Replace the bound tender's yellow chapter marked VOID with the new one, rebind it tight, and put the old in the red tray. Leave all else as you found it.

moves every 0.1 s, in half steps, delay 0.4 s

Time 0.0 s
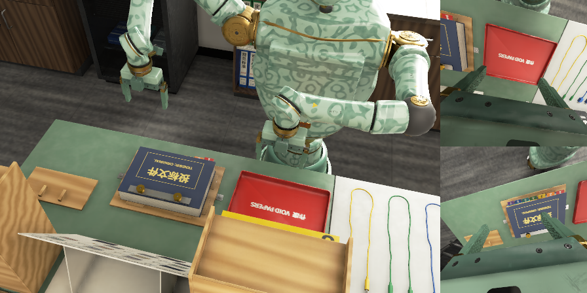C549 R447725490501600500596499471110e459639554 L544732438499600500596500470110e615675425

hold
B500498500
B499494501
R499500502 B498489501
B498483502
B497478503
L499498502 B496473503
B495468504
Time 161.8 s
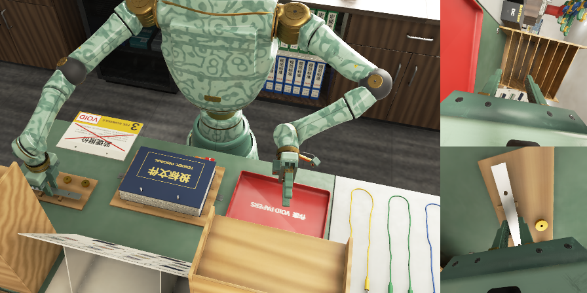C549 R369779448501600499526500597021e383714519 L548751416489519403496402481050e614701484

R596470494
R603486493
R603496493
R605500494
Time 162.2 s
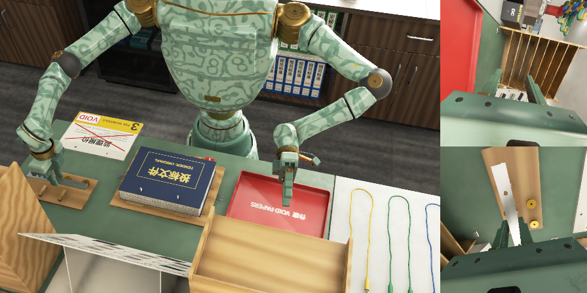C549 R381764448500600499526501597021e381710521 L549750416489519402496402481050e614701484

R605500494500502500500
R603500493
R603500493
R603500493
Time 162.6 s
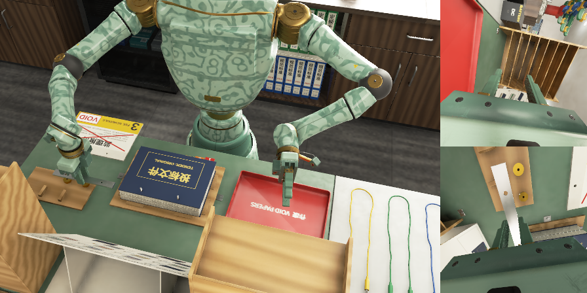C549 R404763446500600500526500597021e384711516 L548751416489519403496402481050e614701484

R603500493
R603500493
R603500493
R603498493
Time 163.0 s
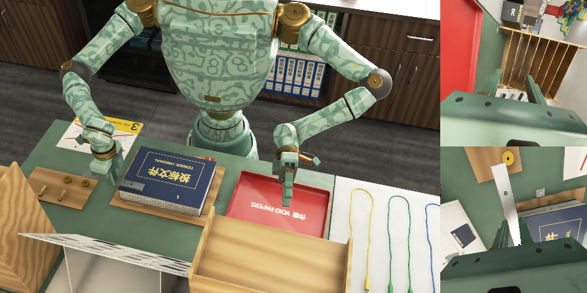C549 R427763445500600500527500596021e392713509 L548750416489519403496402481050e614701484

R596498494
R558500497
R518500500
R499498502
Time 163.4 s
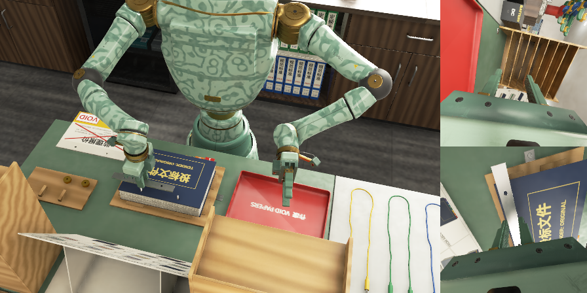C549 R450763443500600500527500596021e404713500 L549750416489519403496402481050e614701484

hold
R501500498
R497504485502498501500
R493510474
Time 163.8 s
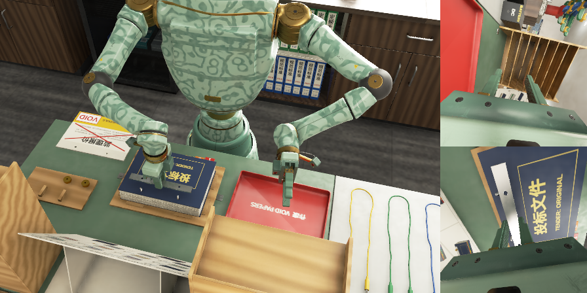C549 R457763443500600500527500596021e409713498 L548750416489519403496402481050e614701484

R493512478
R497512489
R497510496
R498510499
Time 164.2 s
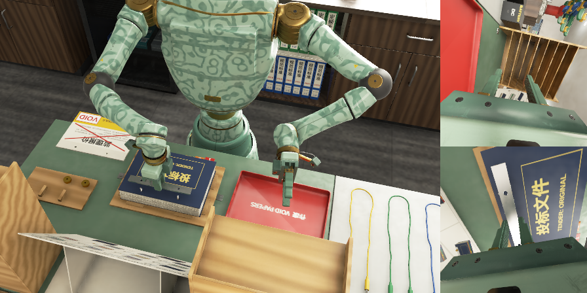C549 R456764440500600501526499597021e412713496 L549750416489519403496402481050e614701484

R500510500
R500510500
hold
hold
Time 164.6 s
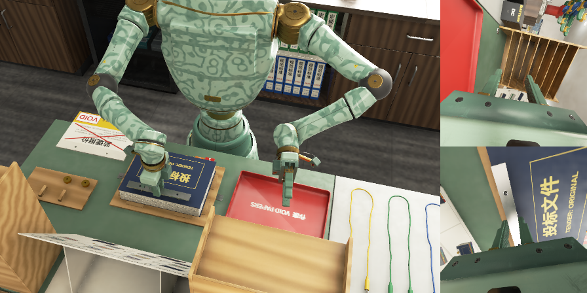C549 R456767438500600501526499597021e413714496 L549750416489519403496402481050e614701484

hold
R501504503
R501510503
R502512501
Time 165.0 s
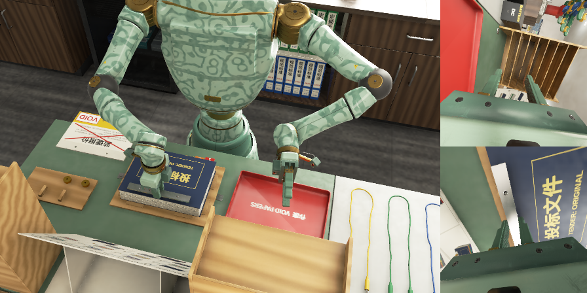C549 R456769438500600501526499597021e413715497 L549750416489519403496402481050e614701484

R502512501
hold
hold
R499502502501500498519
hold
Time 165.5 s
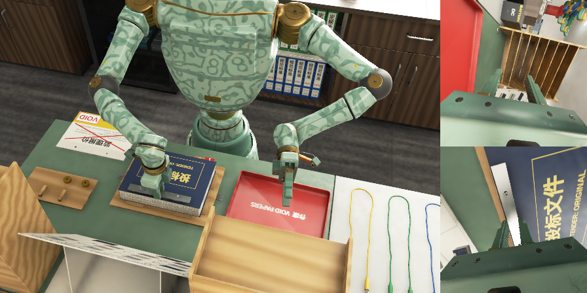C549 R456771438500600501526499597021e414716497 L549750416489519403496402481050e614701484

hold
hold
R497496501
R485468503499504502500
